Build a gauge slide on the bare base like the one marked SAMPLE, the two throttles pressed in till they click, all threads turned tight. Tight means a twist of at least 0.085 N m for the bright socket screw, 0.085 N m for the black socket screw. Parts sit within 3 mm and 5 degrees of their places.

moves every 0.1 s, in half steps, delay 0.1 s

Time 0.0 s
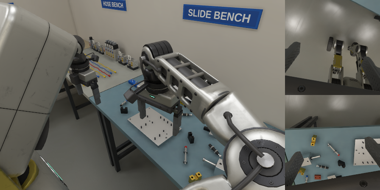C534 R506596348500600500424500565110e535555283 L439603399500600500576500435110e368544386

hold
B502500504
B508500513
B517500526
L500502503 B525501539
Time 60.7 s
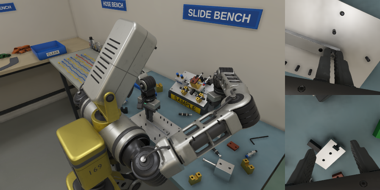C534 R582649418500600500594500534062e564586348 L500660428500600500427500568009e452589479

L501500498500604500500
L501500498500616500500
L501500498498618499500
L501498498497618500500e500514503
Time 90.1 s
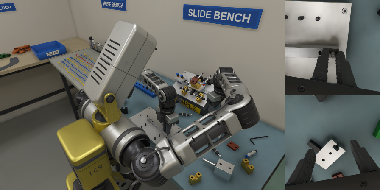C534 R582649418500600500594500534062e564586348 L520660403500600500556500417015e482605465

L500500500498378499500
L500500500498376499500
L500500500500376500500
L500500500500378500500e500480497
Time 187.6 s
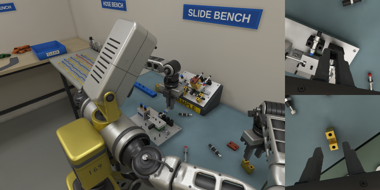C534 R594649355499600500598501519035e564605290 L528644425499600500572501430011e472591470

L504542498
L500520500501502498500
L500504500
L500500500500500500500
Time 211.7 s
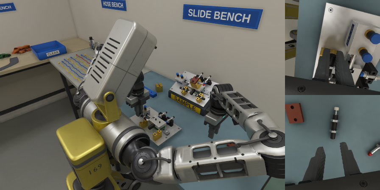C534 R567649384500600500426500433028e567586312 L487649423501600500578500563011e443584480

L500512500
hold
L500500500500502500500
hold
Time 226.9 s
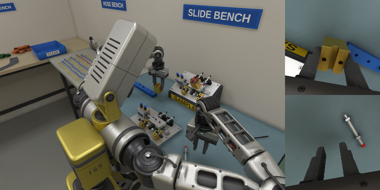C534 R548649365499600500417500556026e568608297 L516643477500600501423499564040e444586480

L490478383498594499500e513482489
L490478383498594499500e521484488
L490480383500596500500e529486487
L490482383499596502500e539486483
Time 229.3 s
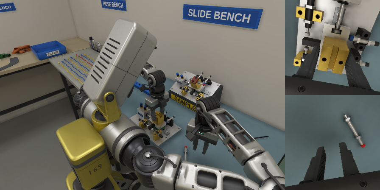C534 R548649365500600500417500556026e568608297 L510648415501600500578500563050e465584472

hold
R492504511500490500500 L500486500
R480510532500476500500 L500462500
R467524553500462500500 L498446506500494500500
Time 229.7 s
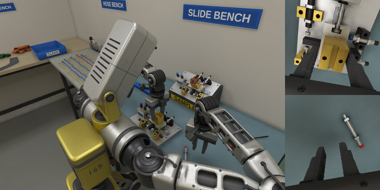C534 R547649366500600500415500552026e568608298 L510646415501600500578499563050e465584471

R457536567500454500500 L496446517500484500500
R463544559500458500500e518510582 L493460541500462500500e457480511
R477544535501474498500 L487478574500434500500e435486522
R491534513501490498500 L481492595500412500500
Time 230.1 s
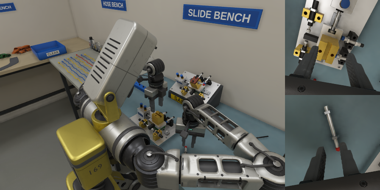C534 R539657379500600499403500525026e573609314 L509636422501600500564499577050e459580472

L481504602500404500500
L480512606500402500500
R500500500 L479516605500402500500
L479516605500402500500e438514515
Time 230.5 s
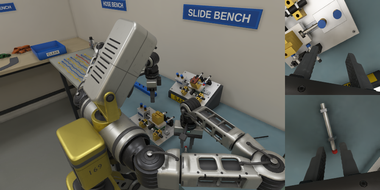C534 R539660379500600500403501523026e573611317 L505637444501600500498500600050e443581478

L479518605502402501500e444510509
L480518606502402501500
L480518606500402500500
L480518606500402500500
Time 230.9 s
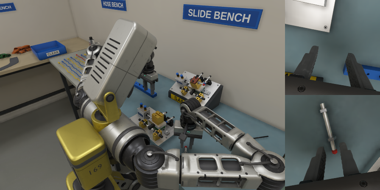C534 R539661379500600500403500523026e573611317 L501641466500600500433500574050e431585481

L480518604502402501500
L480518604502402501500e480512503
L479518605502402501500e486508502
L480516606502402501500e494506501
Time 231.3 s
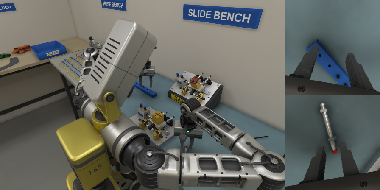C534 R539660379500600500403500523026e573611317 L496645488500600500401500510050e425589483

L480518604500402500500e503508502
L484516592501412498500
L486512571503432500500
L493506544502458501500
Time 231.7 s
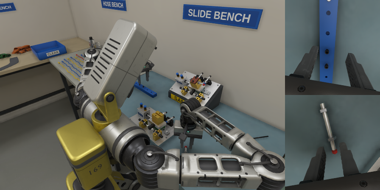C534 R539660379500600500403500523026e573611317 L492648509500600500416500446050e425591483

L496502519
L499500504
hold
hold
hold
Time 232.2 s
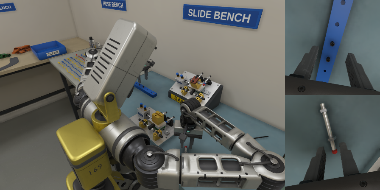C534 R539660379500600500403501523026e573611317 L492649513499600500423499436050e426591483

R500516500 L501500498500500500478
R500530500
R498534499
R500526500500498500500 L500500500
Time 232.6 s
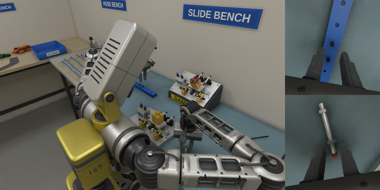C534 R539665379500600500403500523026e573613317 L492649513499600500423499436028e426591483

R500516500
hold
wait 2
R500498500500500500474
hold
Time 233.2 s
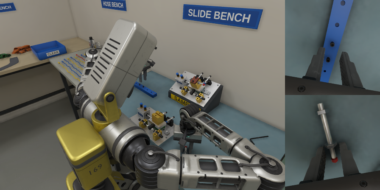C534 R538667379500600499403500522026e573615317 L492649513499600500423499436028e426591483

R500500500
hold
R499488502500504500500
R498464503500510500500
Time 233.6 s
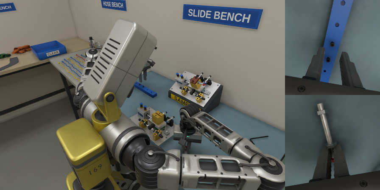C534 R538667379500600499403500522006e573614317 L492649513499600500423499436028e426591483

R491442513500530500500
R477432528500562500500e501454543
R468434541500588500500
R466442544500600500500
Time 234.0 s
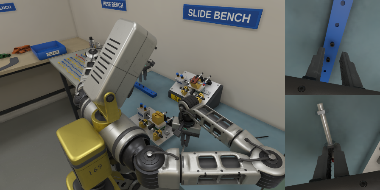C534 R536657382500600500411500545006e573609321 L492649513499600500423499436028e426591483

R466452544500602500500
R466456544500602500500
R465458546502602501500e483450552
R465460546502604501500
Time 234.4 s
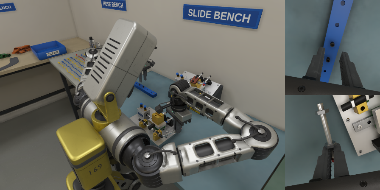C534 R529646392500600499463501593006e572599335 L492649513499600500423499436028e426591483

R466462544500604500500
R464466543500602500500
R467474543500598500500
R469488540502590501500e472462536
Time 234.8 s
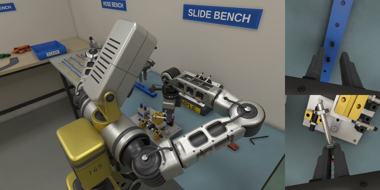C534 R521638401500600499537501593006e567589346 L492649513499600500423499436028e426591483

R476508530502568501500
R487526515500538500500
R497530505500514500500
hold
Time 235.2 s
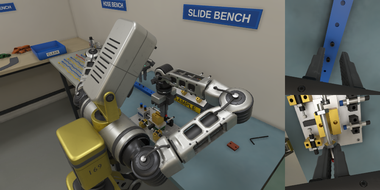C534 R516639408500600500577500564006e562584352 L492649513499600500423499436028e426591483

hold
R500500500500500500500
R500500500
R500502500
R500504500
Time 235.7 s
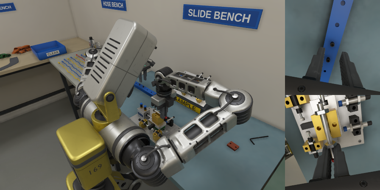C534 R517641408500600500578500563006e563585352 L492649513499600500423499436028e426591483

R500508500
R498512499
R498510499
R500506500
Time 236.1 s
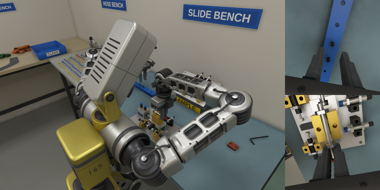C534 R516643408500600500577500563006e563586353 L492649513499600500423499436028e426591483

hold
hold
hold
R498504499502500497500
R498508499506500495500
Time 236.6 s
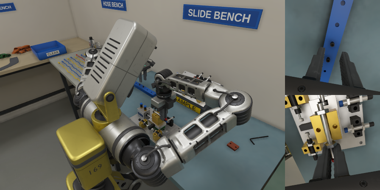C534 R516643408500600500578500563006e563586353 L492649513499600500423499436028e426591483

R498510499
R500510500501500498500
hold
hold
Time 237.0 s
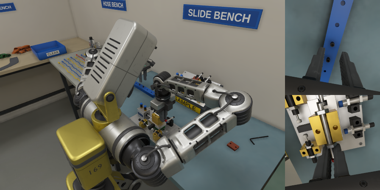C534 R516645408502600503578496563007e563586353 L492649513499600500423499436028e426591483

hold
R498502499500500500540
R498502499500500500540
R500500500500500500534
hold
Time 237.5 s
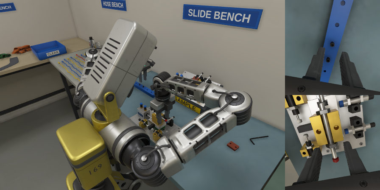C534 R516645408502600503578496563047e563586353 L492649513499600500423499436028e426591483

hold
hold
R500488500
R500466500
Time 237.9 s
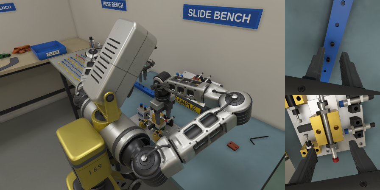C534 R516645408502600503578497563058e563586353 L492649513499600500423499436028e426591483

R510454497500506500500
R529458491500518500500
R557476482499534502500
R586494473499554502500
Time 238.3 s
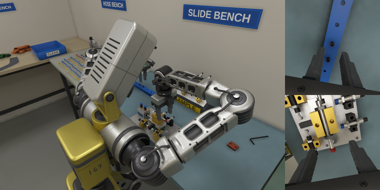C534 R519638407503600502581497558058e563583350 L492649513499600500423499436028e426591483

R606512465499566502500
R613522463499570502500e521516419
R613528463499570502500
R614530464500570500500
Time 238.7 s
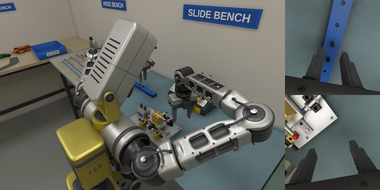C534 R539639400501600501598498518058e568586334 L492649513499600500423499436028e426591483

R613532463498570499500
R612532464500570500500
R610534466500570500500
R612538464500570500500
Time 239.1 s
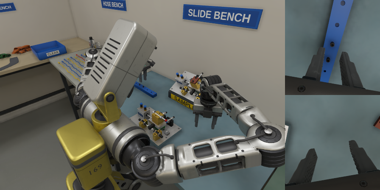C534 R563645392501600500594499467058e570592320 L492649513499600500423499436028e426591483

R606542465500566500500e503520472
R599550468500562500500e503520482
R579554475501550498500e503520490
R548552485501530498500
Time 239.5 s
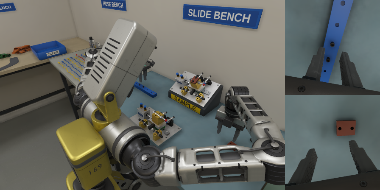C534 R586654385500600500567500426058e571597314 L492649513499600500423499436028e426591483

R522536493500512500500
hold
hold
hold
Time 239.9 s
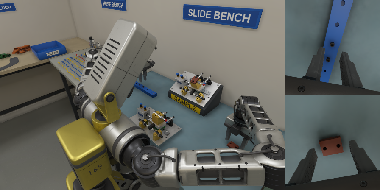C534 R593662382500600500556500417058e572600314 L492649513499600500423499436028e426591483

R499500502
hold
hold
R499500502
hold
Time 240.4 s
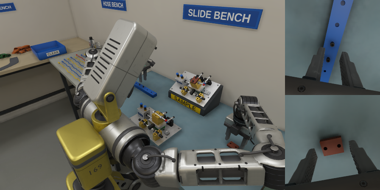C534 R592662383500600500556500417058e572600314 L492649513499600500423499436028e426591483

hold
hold
R498520499
R497536498
R497530498
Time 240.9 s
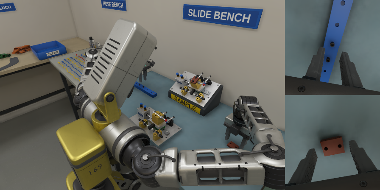C534 R592663383500600500556500417058e572601314 L492649513499600500423499436028e426591483

hold
R500500500
hold
hold
hold
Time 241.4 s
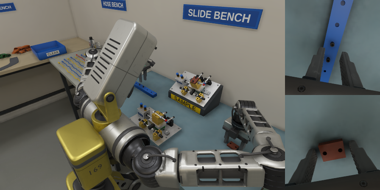C534 R592667383500600500556500417058e572602314 L492649513499600500423499436028e426591483

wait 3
R501500498500500500460
R501500498500500500460
R500500500500500500460
R500500500500500500490
R498488503500498500490
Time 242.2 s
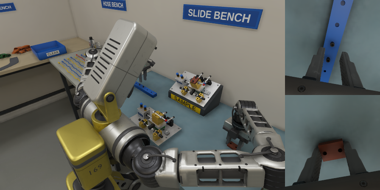C534 R592667382500600500556500417039e572602314 L492649513499600500423499436028e426591483

R493466503500496500490
R472446512501484498500
R438438525500464500500
R410440537500448500500
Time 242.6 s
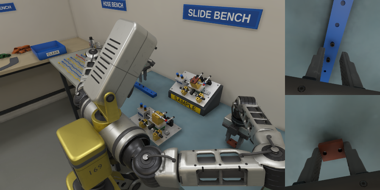C534 R590661383500600500560500420039e571600314 L492649513499600500423499436028e426591483

R394448542500440500500
R388454543499436502500e497468539
R387460545499434502500e494466553
R386462546499434502500
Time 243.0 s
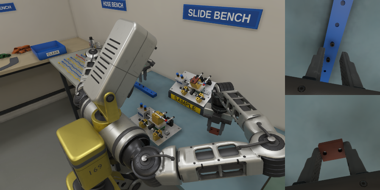C534 R568650392500600500588500452039e571594320 L492649513499600500423499436028e426591483

R386464546502434501500
R386464546502434501500
R386464546500434500500
R384466545499434502500
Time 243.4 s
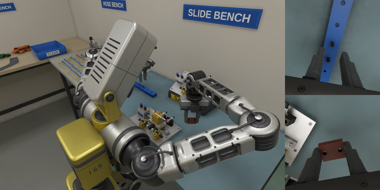C534 R544642402500600501600500499039e569588334 L492649513499600500423499436028e426591483

R384470545499432502500e464474588
R391482543502436501500e460480584
R402496541502444501500
R429514528500458503500
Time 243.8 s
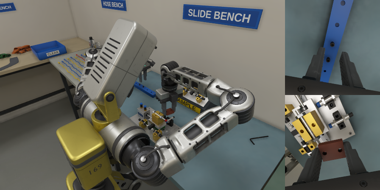C534 R520636411500600500589500546039e561583352 L492649513499600500423499436028e426591483

R464528516500478503500
R489528505
R500516500500500500500
R500504500
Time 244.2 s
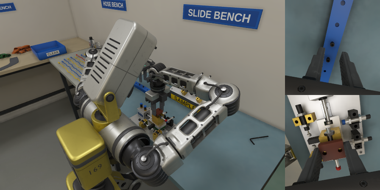C534 R510640415499600500578501563039e558585361 L492649513499600500423499436028e426591483

R500500500
hold
R501502498
R502506501500498500500
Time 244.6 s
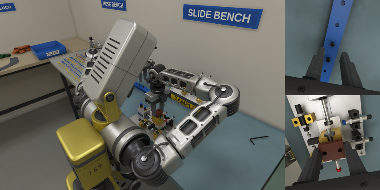C534 R510641415499600500578501563039e558585361 L492649513499600500423499436028e426591483

R502508501
hold
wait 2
R498502499
R497504500
